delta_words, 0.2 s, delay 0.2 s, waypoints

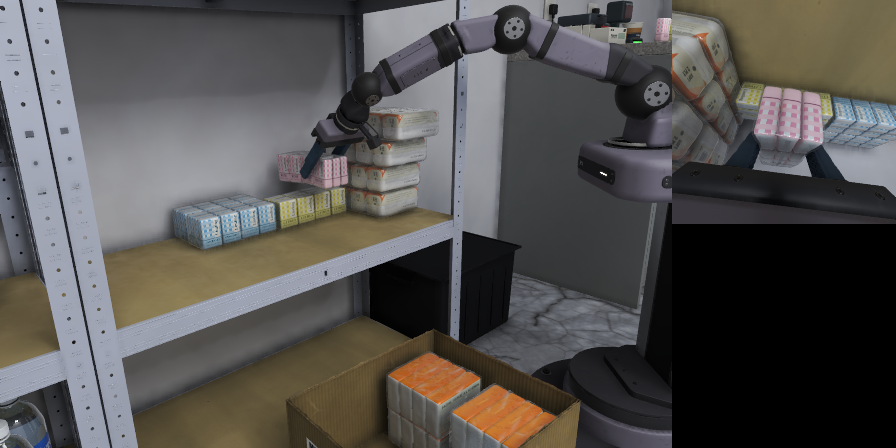R -58 235 1259, -46 72 52, -75 0 -66, 63. Camera 859, -1 29 96, 100 4 0

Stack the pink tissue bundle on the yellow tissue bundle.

R left 16 down 20 away 24 tipaway 0 close 3
